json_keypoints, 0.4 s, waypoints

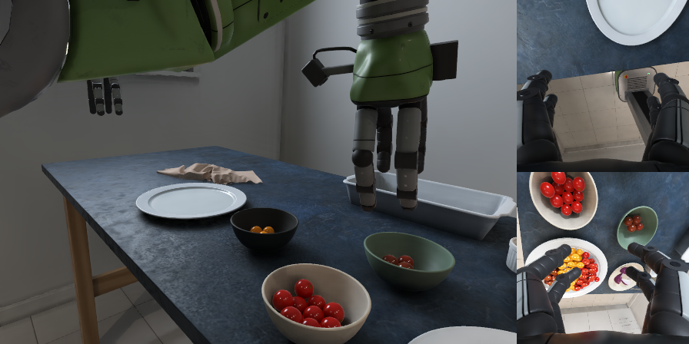R 637 -288 1103, 27 -2 -96, 92 31 25, 72, tips 18 -48 147, 18 40 147, -18 40 147, -18 -40 147. L 536 379 1144, 0 -4 -100, -15 -99 4, 126, tips 18 74 147, 18 -74 147, -18 -74 147, -18 74 147. Camera 299 -437 1189, 65 72 -24, 75 -67 3
{"right": {"points": [605.3, -285.2, 1218.5, 594.9, -302.3, 1091.4, 679.6, -273.2, 1114.2], "thumb": [18.4, -48.2, 146.8], "index": [18.4, 40.3, 146.8], "middle": [-18.4, 40.3, 146.8], "ring": [-18.4, -40.3, 146.8]}, "left": {"points": [536.0, 383.7, 1263.4, 525.0, 306.6, 1146.5, 547.5, 450.8, 1140.5], "thumb": [18.4, 74.0, 146.6], "index": [18.4, -74.1, 146.5], "middle": [-18.4, -74.1, 146.5], "ring": [-18.4, 74.1, 146.5]}}

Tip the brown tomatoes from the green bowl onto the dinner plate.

{"right": {"points": [629.2, -285.8, 1170.4, 651.0, -309.6, 1050.5, 705.5, -283.9, 1072.4], "thumb": [18.4, -31.4, 146.8], "index": [18.4, 28.1, 146.9], "middle": [-18.4, 28.1, 146.9], "ring": [-18.4, -28.1, 146.9]}, "left": {"points": [508.1, 446.9, 1253.3, 503.8, 371.5, 1134.8, 507.8, 517.6, 1131.9]}}
